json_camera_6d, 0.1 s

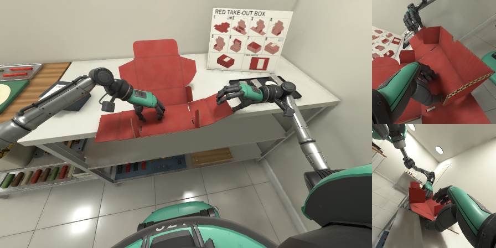R 153 -70 506, -76 42 49, -65 -43 -63, 61, tips 15 9 124, 21 84 126, 4 84 125, -12 85 122, -27 84 111. L -142 -24 530, -2 60 80, -97 18 -16, 46, tips 15 -16 125, 21 -77 126, 4 -78 125, -12 -78 122, -27 -80 109. Base. Head -11 46. Camera 428, 2 -61 -79
{"right": {"position": [0.153, -0.070, 0.506], "rotation": [0.056, 0.801, -0.597, -0.648, -0.426, -0.632], "gripper": 0.061, "thumb": [0.015, 0.009, 0.124], "index": [0.021, 0.084, 0.126], "middle": [0.004, 0.084, 0.125], "ring": [-0.012, 0.085, 0.122], "little": [-0.027, 0.084, 0.111]}, "left": {"position": [-0.142, -0.024, 0.530], "rotation": [0.238, 0.776, -0.584, -0.971, 0.180, -0.157], "gripper": 0.046, "thumb": [0.015, -0.016, 0.125], "index": [0.021, -0.077, 0.126], "middle": [0.004, -0.078, 0.125], "ring": [-0.012, -0.078, 0.122], "little": [-0.027, -0.080, 0.109]}, "base": [0.000, 0.000, 0.000], "head": [-0.185, 0.797]}

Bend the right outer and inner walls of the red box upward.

{"right": {"position": [0.130, -0.096, 0.474], "rotation": [0.108, 0.797, -0.595, -0.664, -0.387, -0.640], "gripper": 0.060, "thumb": [0.015, 0.009, 0.124], "index": [0.021, 0.085, 0.126], "middle": [0.004, 0.084, 0.126], "ring": [-0.012, 0.085, 0.122], "little": [-0.028, 0.087, 0.110]}, "left": {"position": [-0.142, -0.019, 0.535], "rotation": [0.236, 0.775, -0.586, -0.972, 0.183, -0.149], "gripper": 0.044, "thumb": [0.013, -0.019, 0.124], "index": [0.020, -0.077, 0.125], "middle": [0.004, -0.077, 0.126], "ring": [-0.012, -0.078, 0.122], "little": [-0.027, -0.080, 0.109]}, "base": [0.000, 0.000, 0.000], "head": [-0.188, 0.797]}
